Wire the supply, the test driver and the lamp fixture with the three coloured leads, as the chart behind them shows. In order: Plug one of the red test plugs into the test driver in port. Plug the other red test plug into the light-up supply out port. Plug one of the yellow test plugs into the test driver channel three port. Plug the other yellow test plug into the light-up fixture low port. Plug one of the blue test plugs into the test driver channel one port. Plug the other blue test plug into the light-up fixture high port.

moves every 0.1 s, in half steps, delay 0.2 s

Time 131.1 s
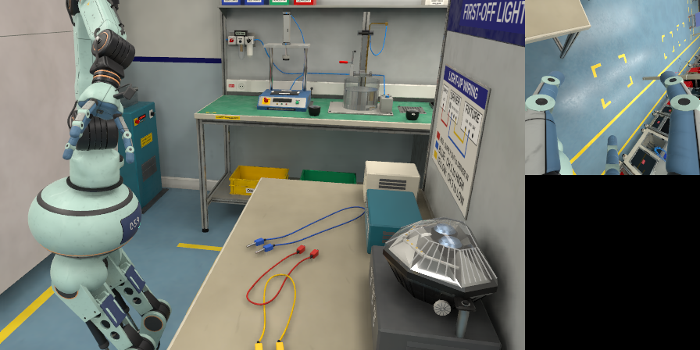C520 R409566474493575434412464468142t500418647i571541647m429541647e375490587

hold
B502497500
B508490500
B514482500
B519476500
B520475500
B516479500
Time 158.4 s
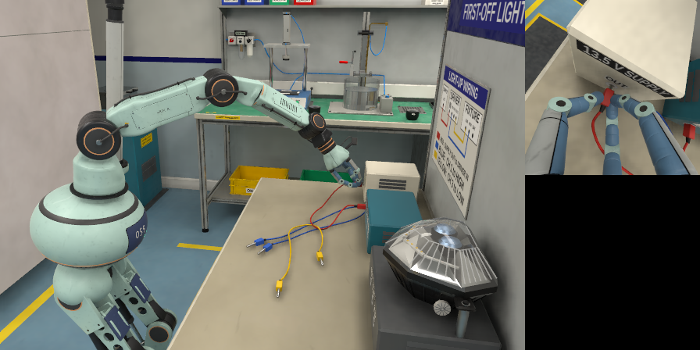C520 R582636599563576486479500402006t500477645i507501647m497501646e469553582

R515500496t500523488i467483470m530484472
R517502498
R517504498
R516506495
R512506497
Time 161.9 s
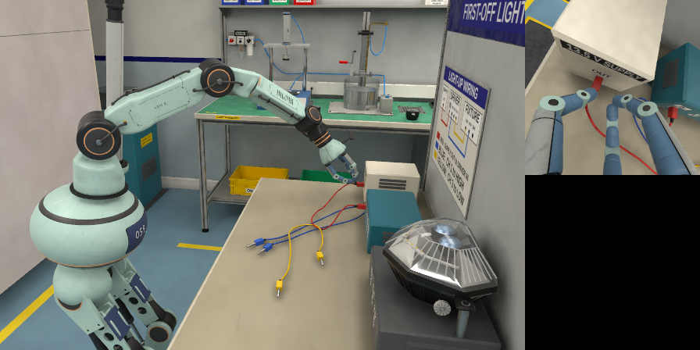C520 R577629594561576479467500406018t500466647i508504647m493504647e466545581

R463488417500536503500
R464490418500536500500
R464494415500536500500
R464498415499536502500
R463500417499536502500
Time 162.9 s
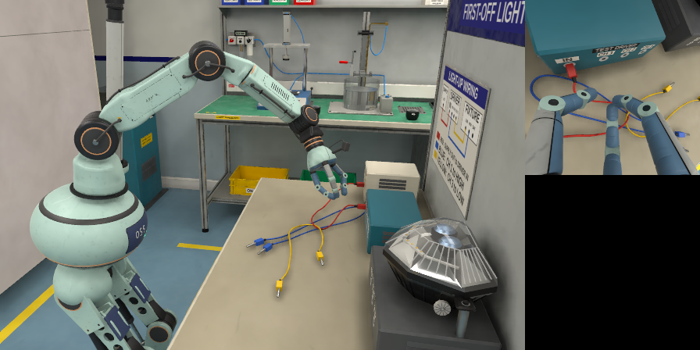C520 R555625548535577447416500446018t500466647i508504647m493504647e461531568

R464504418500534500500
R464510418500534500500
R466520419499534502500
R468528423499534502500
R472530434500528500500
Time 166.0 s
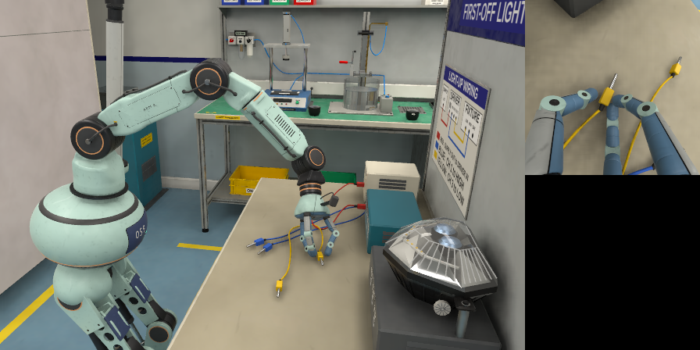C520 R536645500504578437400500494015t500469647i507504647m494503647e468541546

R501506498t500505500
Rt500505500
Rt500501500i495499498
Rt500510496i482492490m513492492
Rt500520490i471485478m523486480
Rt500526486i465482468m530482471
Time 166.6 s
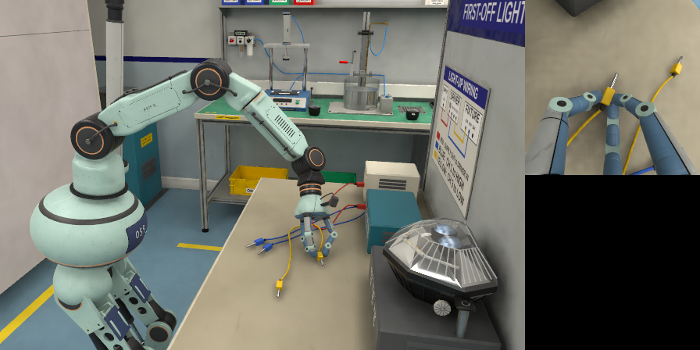C520 R536645500504578437400500493010t500475647i509503649m497503647e468541546

hold
R500498500i465483469m530483472
R500484503500498497500
R502466504501494496500t500522489i468484473m527484475
R504460505502482497500t500517493i473487480m522487482
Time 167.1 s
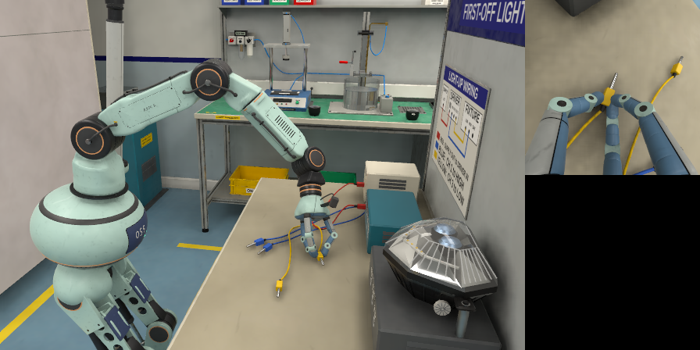C520 R536645500504578437400500494006t500477645i507501647m498501646e468541546

R504466505504470498500
R505474506507466498500
R507480508507464498500t500520490i470486476m525486479
R508486509507464498500t500523489i468484473m528484476
R510488510508464496500t500525487i465483469m530483472
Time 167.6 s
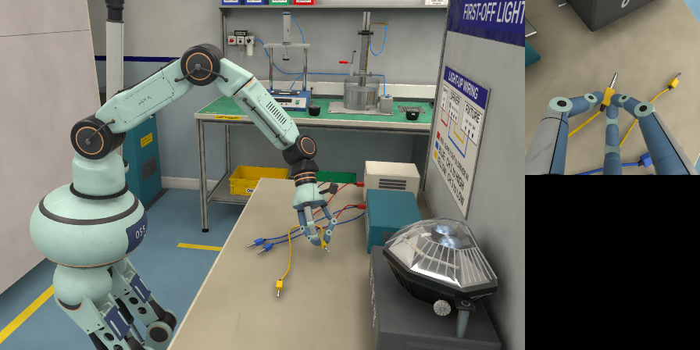C520 R538637501519579441403503474006t500477646i507501648m497501646e461530546

R512492514506462495500
R514496515506462495500
R514498515506464495500t500522489i468484473m527484475
R516500515506464495500t500523488i467484471m528484474
R518502516506462495500t500518492i472487479m523487481
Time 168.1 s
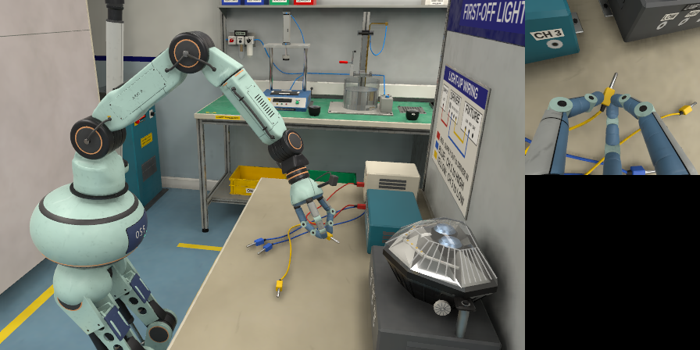C520 R541634505540581456419509442006t500477646i507501648m498501646e456523543

R518504516506464495500i472487478
R520504513505464494500t500521490i469485475m526485477
R520506510505464494500t500523488i466484471m529484474
R521508508506464492500t500521490i469485475m526485477
R522508504506466492500t500520490i470486476m525486478
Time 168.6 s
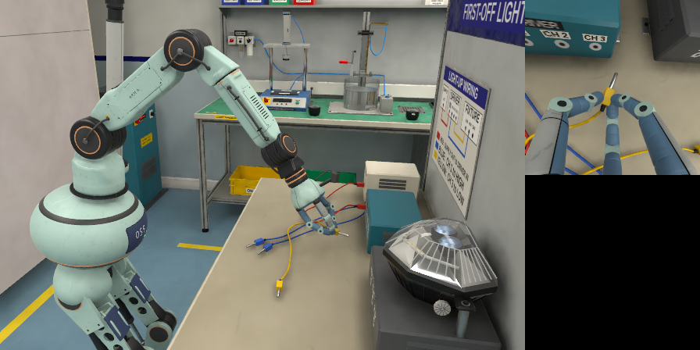C520 R547634510555580476443515419006t500477646i507501648m498501646e454522539

R520508503504470491500t500522489i468484473m527484475
R517508500503476492500t500525487i465483469m530483472
R516506499502482494500t500520491i470486476m525486479
R513506500502488497500t500517492i473488480m522487482
R508504499
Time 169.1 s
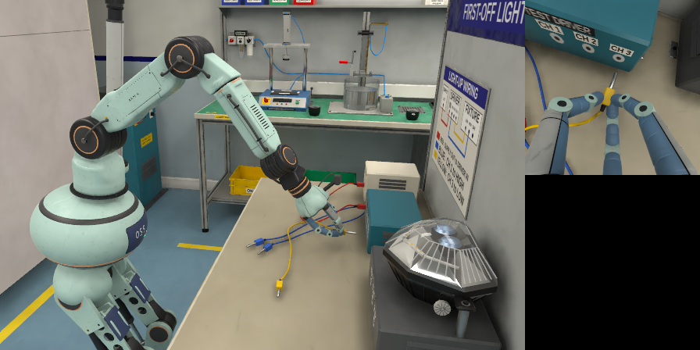C520 R553636512564577497471521407006t500477646i507501648m498501646e456526533

R503500500501498498500
hold
R500500500
hold
hold
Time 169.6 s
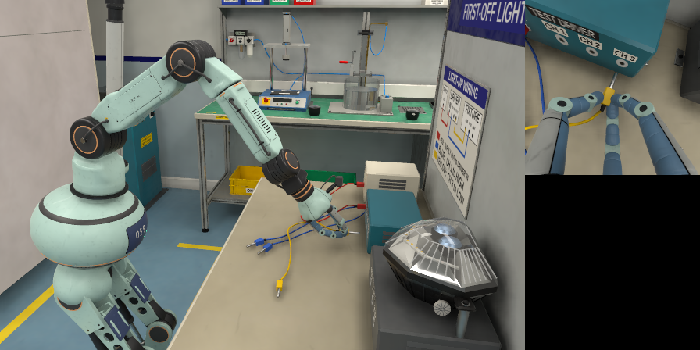C520 R554637512566575502477523405006t500477646i507501648m498501646e457528532

R508500496
R516500492
R516500492
R515500494
R516498495
R515498496
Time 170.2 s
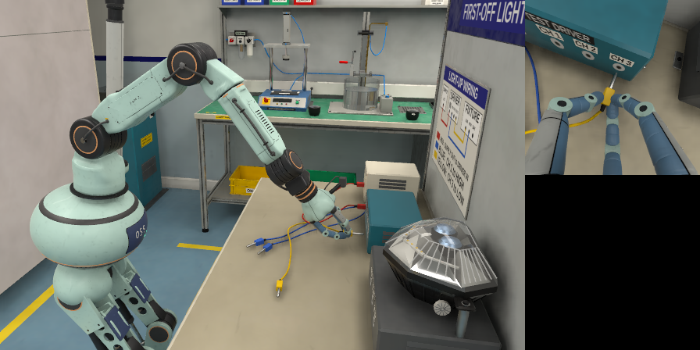C520 R557637511566575502477523405006t500477646i507501648m498501646e458530531

R511500498
R508500499
R506500499
R503500500
hold
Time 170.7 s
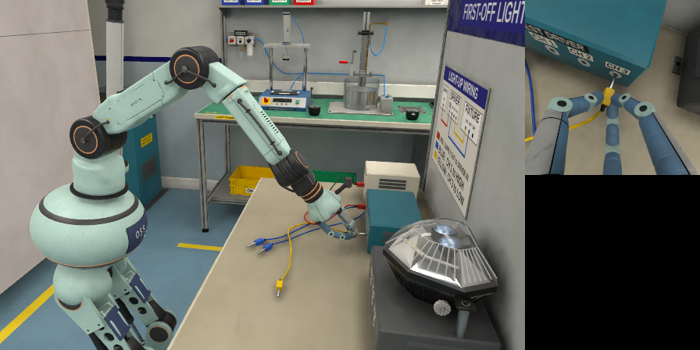C520 R560637510566575502477523405006t500477646i507501648m498501646e459532531

hold
R507500498
R514500498
R517500498
R518498496t500519491i471487478m524486480
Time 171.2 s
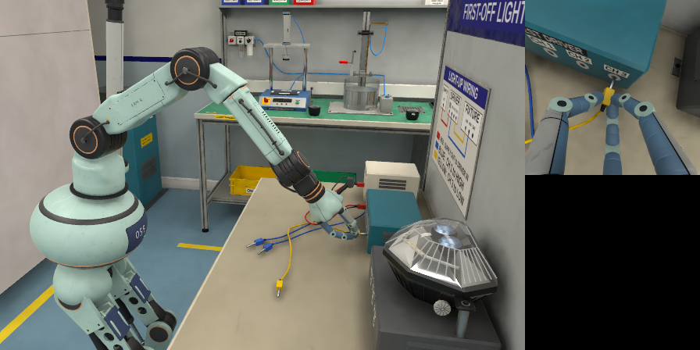C520 R561637510566575502477523405006t500477646i507501648m498501646e460532531

R521500496t500521490i469485475m526485477
R521502496t500523488i466484471m529484474
R522500497t500524487i466483469m530483471
R526502495
R524504495m530483472
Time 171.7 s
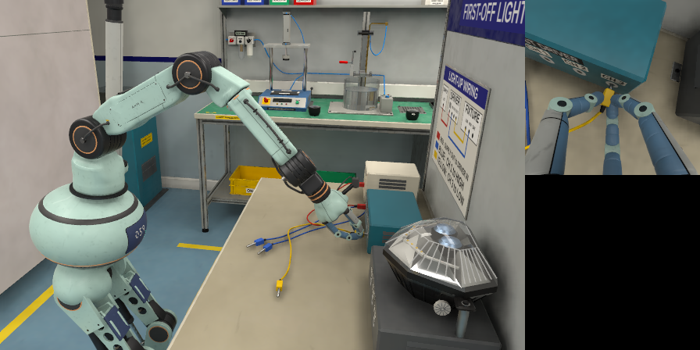C520 R565637509566576502477523405006t500477645i507501647m497501646e461535530

R518502496
hold
R514502498
R508502499
R503502500
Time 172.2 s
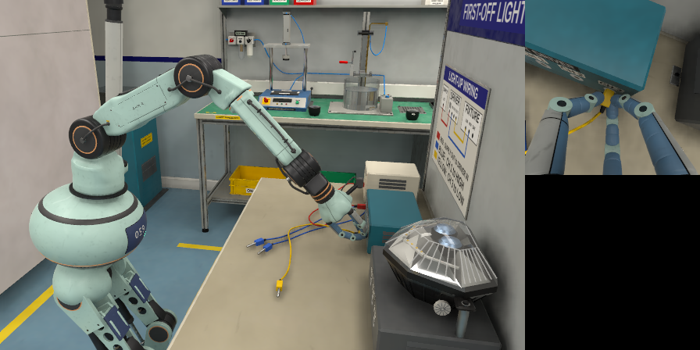C520 R567637509565576503477523405005t500478645i506501647m497501646e462537530

R500502500
R498500499
hold
Rt500522489i468484473m528484475
R500500500t500518492i472487478m524486480
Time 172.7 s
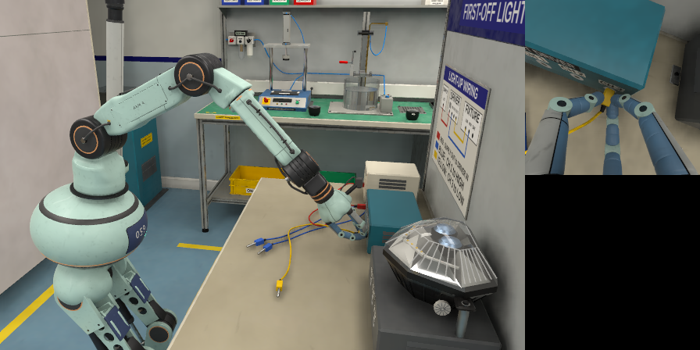C520 R567637509566575502477523405006t500478645i507501647m497501646e462536530

Rt500517493i473487480m522487482
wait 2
Rt500486500i500503499m496503501
Rt500488499
Rt500489498
Rt500493500
Rt500499501
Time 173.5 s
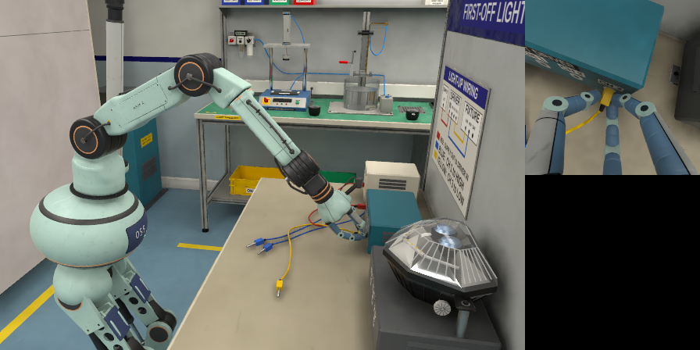C520 R567637509566575502477523405015t500469645i508503648m495503647e462536530

Rt500501502
Rt500503501
Rt500502501
hold
hold
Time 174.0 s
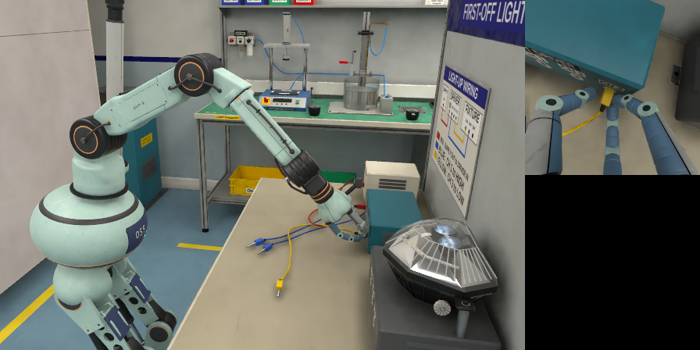C520 R567637509566575502477523405018t500466646i508504647m493504647e462536530

hold
R483484500499508502500
R465468496499516502500
R456464492500526500500
R452472484500534500500
R451478475497538500500
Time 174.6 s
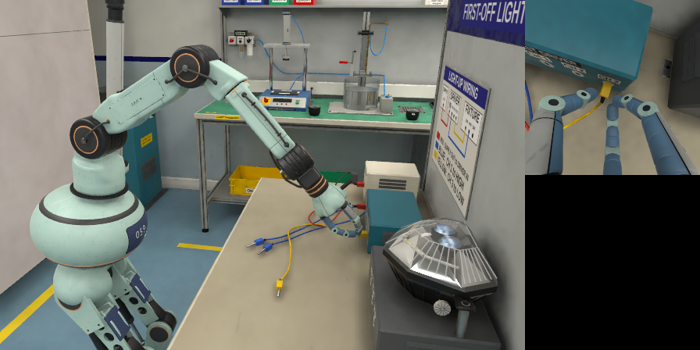C520 R562632508565576496469522408018t500466647i508504647m493504647e459531532

R449486471496538502500
R449492469495536504500
R449494469495536504500
R449498469496538505500
R451500468496538505500
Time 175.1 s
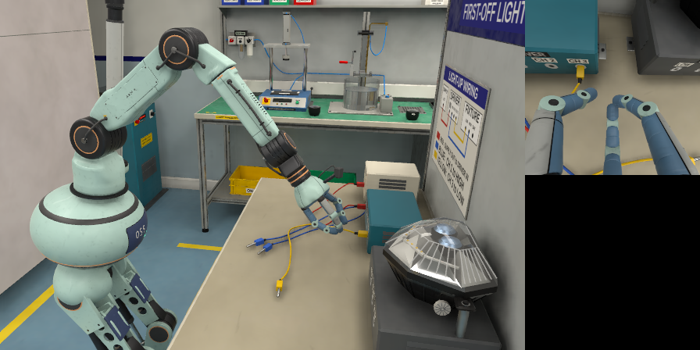C520 R548627500559576473439520423018t500466647i508504647m493504647e452521536

R451502468495538506500
R453500467495538506500
R453500467495538506500
R454502468495538506500
R456502469495538506500
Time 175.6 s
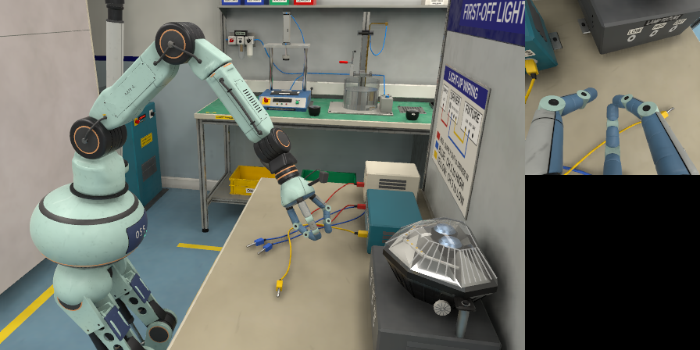C520 R534627490542577452415515449018t500466647i508504647m493504647e450517538

R456502469497538508500
R459506469497536508500
R459510469497536510500
R460516470498538509500
R463520472498536509500
